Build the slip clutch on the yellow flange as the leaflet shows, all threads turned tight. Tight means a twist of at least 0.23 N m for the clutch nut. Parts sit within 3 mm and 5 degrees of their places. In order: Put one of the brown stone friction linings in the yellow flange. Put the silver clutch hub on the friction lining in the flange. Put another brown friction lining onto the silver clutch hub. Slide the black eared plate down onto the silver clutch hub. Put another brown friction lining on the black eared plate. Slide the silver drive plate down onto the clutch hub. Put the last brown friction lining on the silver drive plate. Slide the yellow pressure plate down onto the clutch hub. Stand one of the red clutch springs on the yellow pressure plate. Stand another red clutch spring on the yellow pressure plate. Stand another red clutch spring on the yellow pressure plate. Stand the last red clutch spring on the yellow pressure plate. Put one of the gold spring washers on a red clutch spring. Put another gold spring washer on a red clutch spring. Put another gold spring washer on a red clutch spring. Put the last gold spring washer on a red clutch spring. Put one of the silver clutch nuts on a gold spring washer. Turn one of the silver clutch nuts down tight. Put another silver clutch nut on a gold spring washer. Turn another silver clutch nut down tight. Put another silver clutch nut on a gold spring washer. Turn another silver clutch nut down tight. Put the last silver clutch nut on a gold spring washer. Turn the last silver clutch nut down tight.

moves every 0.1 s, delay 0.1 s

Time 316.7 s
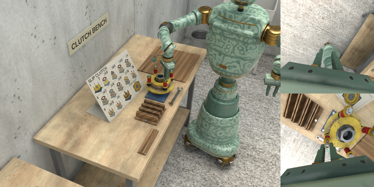C538 R540771630500600500464500593016e541723703 L682761575499600501403498524028e751715598

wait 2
R499501501
R498503501
R498504501
R499504501500501500500
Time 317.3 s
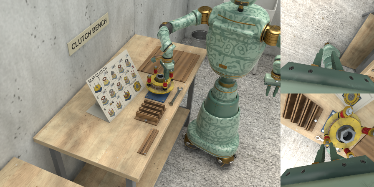C538 R540772631500600500464500593016e541723703 L682761575499600501403498524028e751715598

R499505501
R500505501
R500505501
R500504500
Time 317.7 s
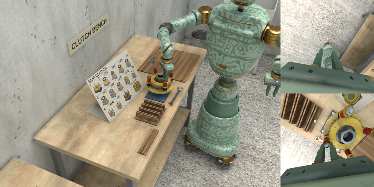C538 R539775631500600500465500594016e541724703 L682761575499600501403498524028e751715598

R500503500
R500501501
hold
hold
R500500501500511500500
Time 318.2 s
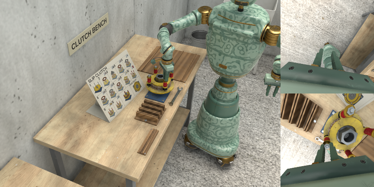C538 R539775631500600500465500594016e541725703 L682761575499600501403498524028e751715598

R500500500500524500500
R500500500500539500500
R500500500500549500500e501502499
R500500501500554500500
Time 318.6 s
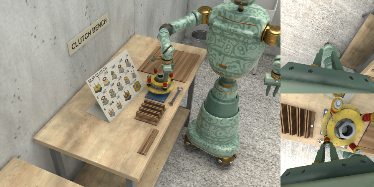C538 R539775630500600500516500599016e542726703 L682761575499600501403498524028e751715598

R500500501501554500500e500499499
R500500501501554500500
R500500501500555500500e500500499
R500500501500555500500
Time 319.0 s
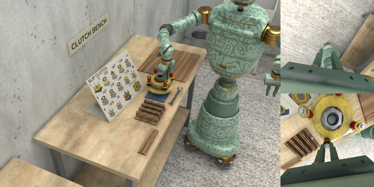C538 R539775630500600500582500557016e542726703 L682761575499600501403498524028e751715598

R500500501501555500500e501500499
R500500501501555500500e500498500
R500500501501555500500
R501500501501555500500e500499500
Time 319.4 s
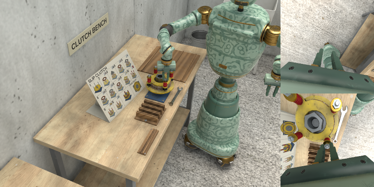C538 R539775630501600500598499481016e542727702 L682761575499600501403499524028e751715598

R501500501501555500500
R501500501501555500500e500499501
R501500501501556500500e500498500
R501501501501555500500
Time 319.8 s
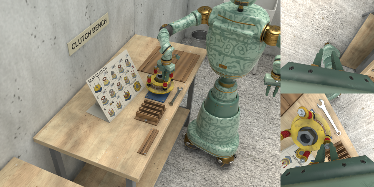C538 R539775630501600500554499416016e542726703 L682761575499600501403499524028e751715598

R501501501501555500500e500500500
R501501501501555500500
R501501501501555500500e500500500
R501501501501555500500e500499500
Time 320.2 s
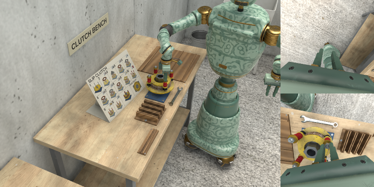C538 R539775630501600500477500403016e542727703 L682761575499600501403499524028e751715598

R501501501501555500500
R501501501501555500500e500500499
R501501501501555500500
R501501500501555500500e501499499
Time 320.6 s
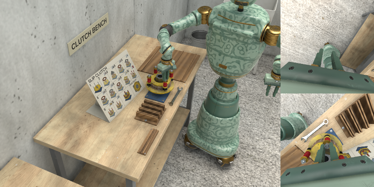C538 R539775631500600500414500450016e542727703 L682761575499600501403499524028e751715598

R501501500501553500500
R501501500501543500500
R501501500500531500510
R501501500500517500509
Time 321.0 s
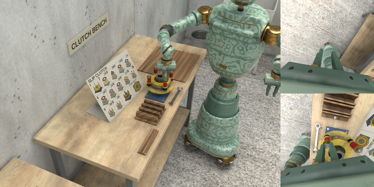C538 R539776631500600500401500511026e542729703 L682761575499600501403498524028e751715598

R500500500500504500500
R500499501500490500500
R500499501500477500500
R500499500500462500500
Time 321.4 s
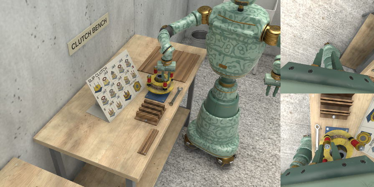C538 R539776631500600500400500500025e542728703 L682761575499600501403498524028e751715598

R500499500500451499500
R500500501500446499500
R500499501500445500500
R500499501499445500500
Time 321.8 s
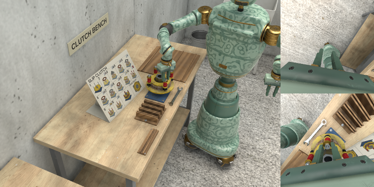C538 R539776631501600501427501432025e541724703 L682761575499600501403498524028e751715598

R500499500499445500500
R500500500500445500500
R500500500500445500500
R500499500500445500500
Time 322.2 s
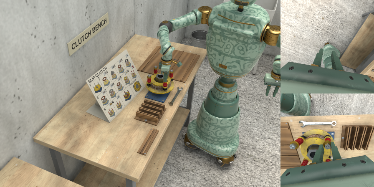C538 R539776631500600500499500400025e541720703 L682761575499600501403499524028e751715598

R500499501500445500500
R501499500499445499500
R501500500500446499500
R500499500500445500500
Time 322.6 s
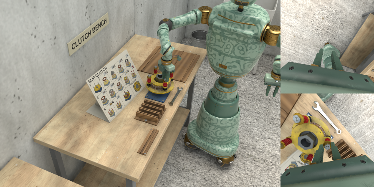C538 R539776631501600500571500430025e541716703 L682761575499600501403499524028e751715598

R500499500499445500500
R500499501499446500500
R500500501500445500500
R500499500500445500500e500498500
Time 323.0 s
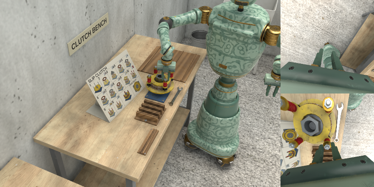C538 R539776631500600500600500503025e541713703 L682761575499600501403499524028e751715598

R500499500500445499500
R500500501500445499500
R500499501500445500500
R500499501499445500500
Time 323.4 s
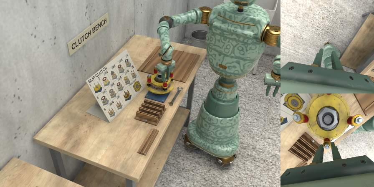C538 R539776631500600500567499575025e541711703 L682761575499600501403499524028e751715598

R501500500500446500500
R500500500500445500500
R500499500500446500500
R500499501500456499500
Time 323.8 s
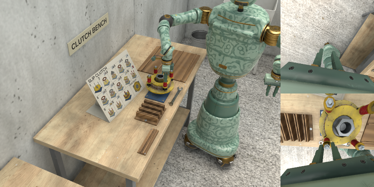C538 R539776631500600500494500600025e541709702 L682761575499600501403498524028e751715598

R500500501500469500500
R500499500500483500500
hold
hold
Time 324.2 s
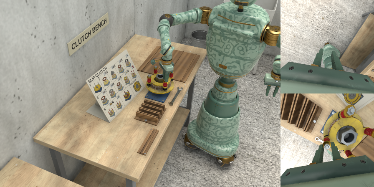C538 R539776631501600500465500594025e541708702 L682761575499600501403499524028e751715598

hold
R501500501500500500475
hold
R500500501
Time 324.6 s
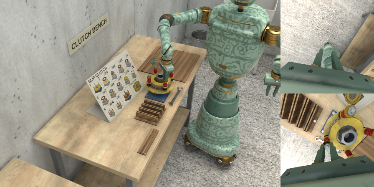C538 R539776631500600500465500594016e541708702 L682761575499600501403498524028e751715598

hold
R500500501500506500500
R500500501500517500500
R500500501500531500500
R500500501500544500500
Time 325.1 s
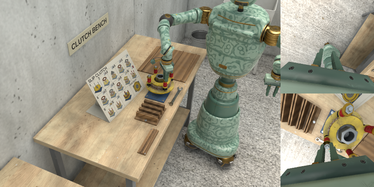C538 R539776631501600500481500598016e541708702 L682761575499600501403498524028e751715598

R500500501500551500500
R500500501500555500500
R500500501500555500500
R500500501501555500500
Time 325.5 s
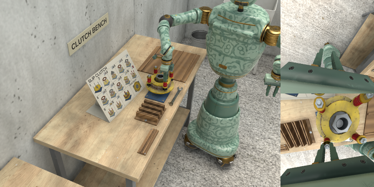C538 R539776630501600500553500585016e541710703 L682761575499600501403498524028e751715598

R500500501501555500500
R500500502500554500500
R500500502500555500500
R500500502501555500500
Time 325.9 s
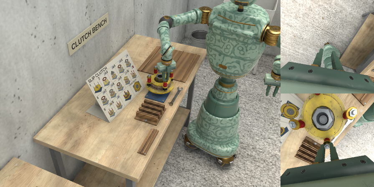C538 R539776630501600499598499521016e540713703 L682761575499600501403498524028e751715598

R501500502501555500500e500511501
R501500502501556500500
R501500502501555500500
R501500502501554500500
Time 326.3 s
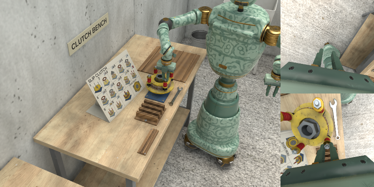C538 R539776630500600499583499444016e540717703 L682761575499600501403498524028e751715598

R501500502501555500500
R501500501501556500500
R501500501500555500500
R501500501500555500500
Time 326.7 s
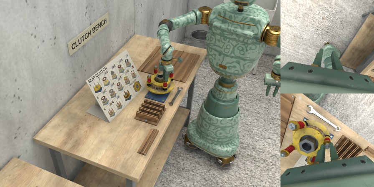C538 R539776630500600500516500401016e540720704 L682761575499600501403498524028e751715598

R501500501501555499500
R501500501501554499500
R501501501500555500500
R501501501500556500500
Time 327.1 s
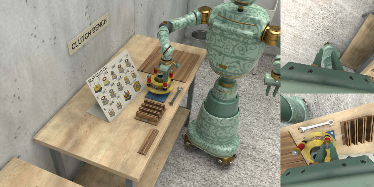C538 R539776631500600500441500420016e541723703 L682761575499600501403498524028e751715598

R501501501501555500500
R501501501501554500500
R501501501500549500500
R501500501500538499500
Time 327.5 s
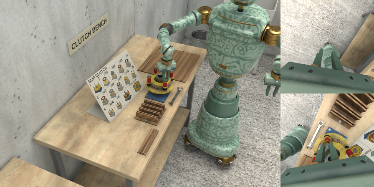C538 R539776631500600500401500487016e542727703 L682761575499600501403498524028e751715598

R501500501500524499510
R501500501500511500509
hold
R500500500
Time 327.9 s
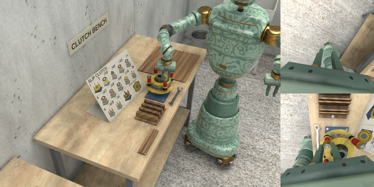C538 R539776631500600500401500517025e542728703 L682761575499600501403498524028e751715598

R500500500500493500500
R500500500500483500500
R500499500500469500500
R500499501500456499500
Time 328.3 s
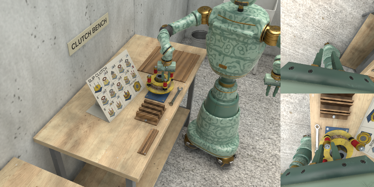C538 R539776631500600500400500500025e542727703 L682761575499600501403498524028e751715598

R500499501500448499500
R500500501500446500500e499494501
R500499500499445500500
R500499500499445500500
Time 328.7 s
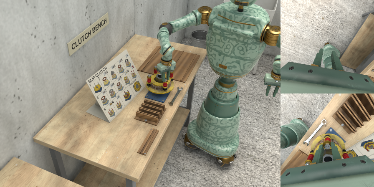C538 R539776631500600500427501432025e541723703 L682761575499600501403498524028e751715598

R500499500500446500500
R501499500500445500500
R501500500500445500500
R500500501499445500500
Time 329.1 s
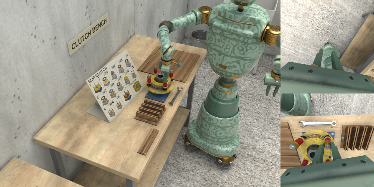C538 R539776631500600500498500400025e541719703 L682761575499600501403499524028e751715598

R500499501500445500500
R500499501500445500500
R500499500500445499500
R500500500500445499500
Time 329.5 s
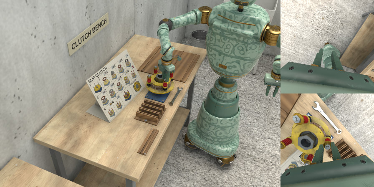C538 R539776631500600500572500430025e540716703 L682761575499600501403498524028e751715598

R501499500499446500500
R500499500499446500500
R500499501500445500500
R500499500500445500500
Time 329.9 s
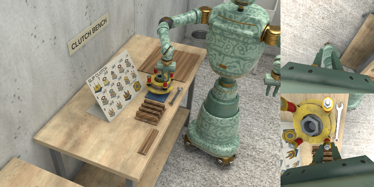C538 R539776631501600500600499503025e541713703 L682761575499600501403498524028e751715598

R501500500500445500500
R500500500500445500500
R500499501500445499500
R500499501500445499500
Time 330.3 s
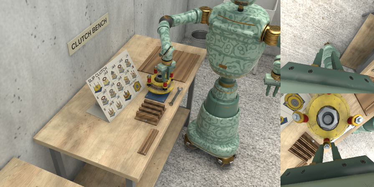C538 R539776631500600500567500574025e541710702 L682761575499600501403498524028e751715598

R500499501499445500500
R500500500499445500500
R500500500500451500500
R500499500500461500500
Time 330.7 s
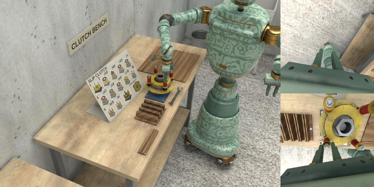C538 R539776631501600500494500600025e541708702 L682761575499600501403498524028e751715598

R500499501500475500500
hold
R501500500500498500500
hold
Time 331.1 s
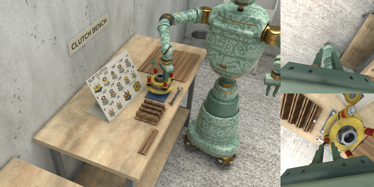C538 R539776631501600500465500594025e541707702 L682761575499600501403498524028e751715598

hold
R500499501500500500475
hold
hold
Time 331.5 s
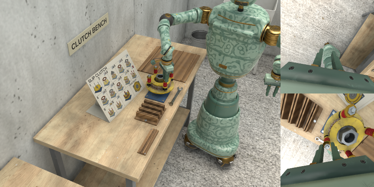C538 R539776631501600500465500594016e541707702 L682761575499600501403498524028e751715598

hold
R500500501500506500500e499505500
R500500501500517500500
R500500501500531500500
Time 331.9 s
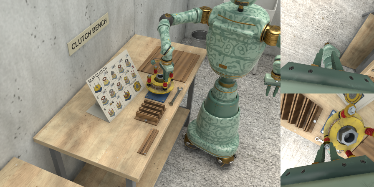C538 R539776631501600500471500596016e541709702 L682761575499600501403498524028e751715598

R500500501500544500500
R500500501501552500500
R500500501501554500500
R500500501500555500500
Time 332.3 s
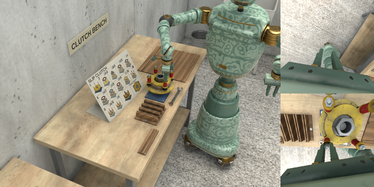C538 R539776630500600500535500594016e541710702 L682761575499600501403498524028e751715598

R500500501500555500500
R500500501500555500500
R500500501500556500500
R500500501501555500500
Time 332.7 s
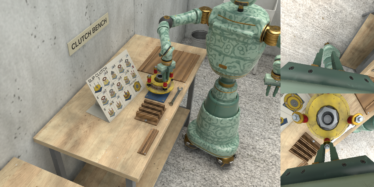C538 R539776630500600500592500540016e540712703 L682761575499600501403498524028e751715598

R501500502501555500500
R501500501500555500500
R501500501500555500500
R501499501500555500500
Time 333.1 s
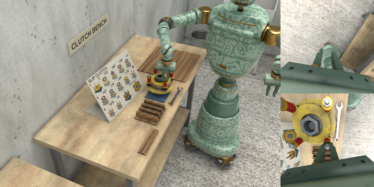C538 R539776630500600500592500461016e540715703 L682761575499600501403499524028e751715598

R501499501500554500500
R501499501500554500500e500511502
R501499501500555500500
R501499501500556500500
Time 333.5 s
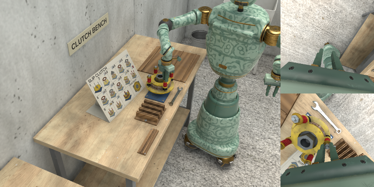C538 R539776630500600500536500407016e540719703 L682761575499600501403499524028e751715598

R501499501500555500500
R501499501500554500500
R501499501500554500500
R501499500500554500500
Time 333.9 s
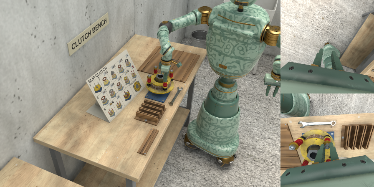C538 R539776631500600500457500410016e541722703 L682761575499600501403499524028e751715598

R501499500500555500500
R501499500500555500500
R501499500500554500500
R501499500500548500500
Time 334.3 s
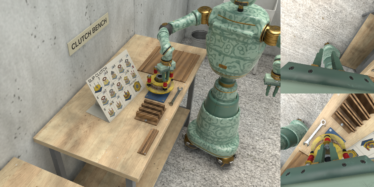C538 R539776631500600500405500468016e541726703 L682761575499600501403499524028e751715598

R501499500500539500500
R501499500500524500510
R501499500500511500509
hold
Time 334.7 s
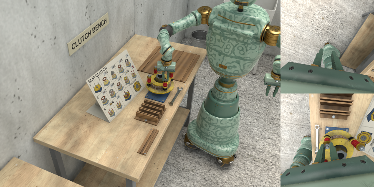C538 R539776630500600500401500516026e542728703 L682761575499600501403499524028e751715598

hold
R500500501500493500500
R500500501500483500500
R500499500500469500500
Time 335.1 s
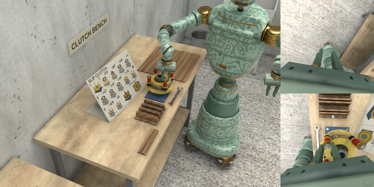C538 R539776630500600500401500510025e542727703 L682761575499600501403499524028e751715598

R500499500500456500500
R500499500500448500500
R500500501500445499500
R500499501500446499500
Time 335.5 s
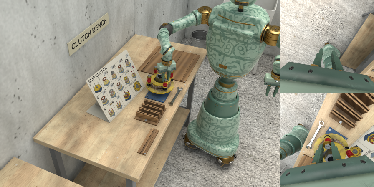C538 R539776630500600500415500447025e541723703 L682761575499600501403499524028e751715598

R500499501500445500500
R500499500499445500500
R500499500499445500500e499495502
R500500501500445500500
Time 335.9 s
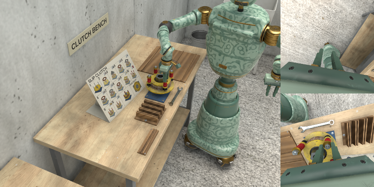C538 R539776630501600500479500402025e541720703 L682761575499600501403498524028e751715598

R500500501500445500500
R500499500499445500500
R500499500500446500500
R500499500500446500500
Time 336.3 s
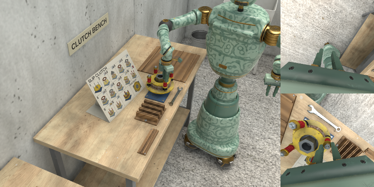C538 R539776631501600500556500417025e540717703 L682761575499600501403498524028e751715598

R501499500500445499500
R501499501500445499500
R500500500499445500500
R500500500499446500500
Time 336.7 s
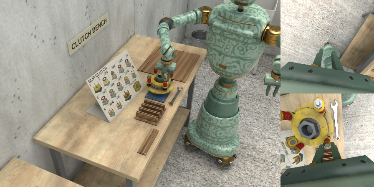C538 R539776631501600501598499483025e541713703 L682761575499600501403499524028e751715598

R500499501500445500500
R500499501500445500500
R500499500500445500500
R500500500500445499500
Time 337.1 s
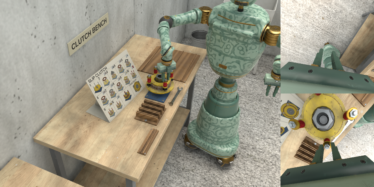C538 R539776631500600500581500559025e541710702 L682761575499600501403498524028e751715598

R500500500500446499500
R500499501499446500500
R501499501499444500500
R500500501500450500500
